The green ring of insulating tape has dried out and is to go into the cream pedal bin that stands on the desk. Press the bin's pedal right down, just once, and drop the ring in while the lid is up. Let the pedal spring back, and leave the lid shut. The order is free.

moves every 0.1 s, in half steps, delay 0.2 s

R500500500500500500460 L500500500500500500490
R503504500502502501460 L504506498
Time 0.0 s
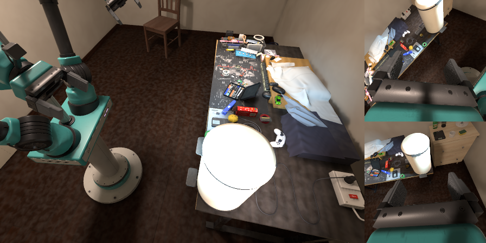C552 R431575331587545479478497403094 L446569445560556443420544458094

R506510499504502501460 L509512495500500503500
R513522500509504502460 L520526490501498506500
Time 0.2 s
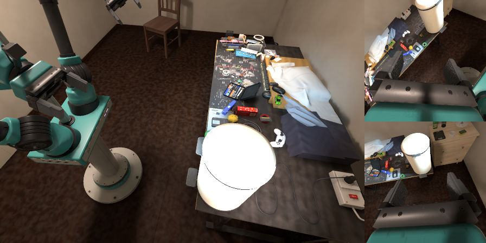C552 R432575331586546479477498403081 L446569445560556443420544458084

R518536499513508503460 L530542485499498507500
R527550501519512505460 L543560481499496512500
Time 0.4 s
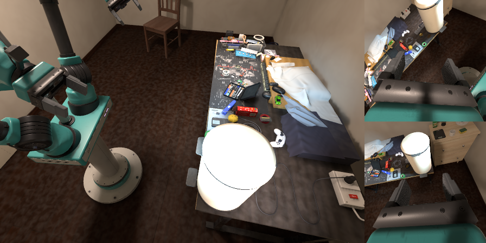C552 R433577331586547479476500403063 L448572444560557444420542458084

R533558500525516504460 L553570475499494514500
R539568503528518507460 L561582471499494514500
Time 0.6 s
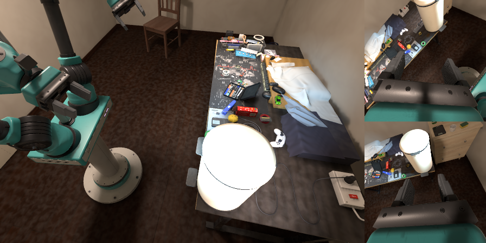C552 R435583331584550479472507404045 L452578442558559444419539457084

R538572500529520508463 L562586470502496514500
R538570500528520507500 L562584470502494514500
